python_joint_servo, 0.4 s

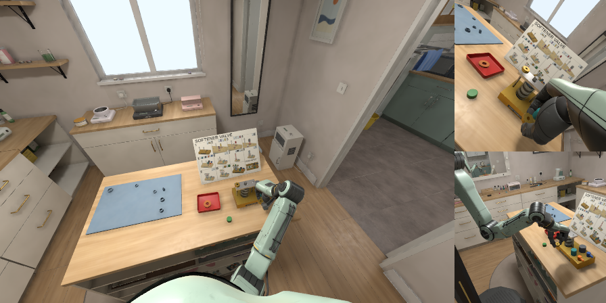R joints 68 16 105 30 -98 -47, 355 -427 122, 0 0 -100, 98 -18 0, 9, tips 20 36 148, 21 76 150, 8 54 76, -14 51 68. Torso joints 718. Camera 67 -45 860, 63 -40 -67, -54 -84 -1
arm.servo_j([1.180, 0.273, 1.835, 0.518, -1.715, -0.823])
arm.gripper.move(0.009)
arm.move_thumb(0.020, 0.036, 0.148)
arm.move_index(0.021, 0.076, 0.150)
arm.move_middle(0.008, 0.054, 0.076)
arm.move_ring(-0.014, 0.051, 0.068)
torso.move(0.718)

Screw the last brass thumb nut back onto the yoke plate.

arm.servo_j([1.139, 0.451, 1.678, 0.621, -1.851, -0.996])
arm.gripper.move(0.000)
arm.move_thumb(0.020, 0.050, 0.144)
arm.move_index(0.023, 0.063, 0.146)
arm.move_ring(-0.014, 0.050, 0.068)
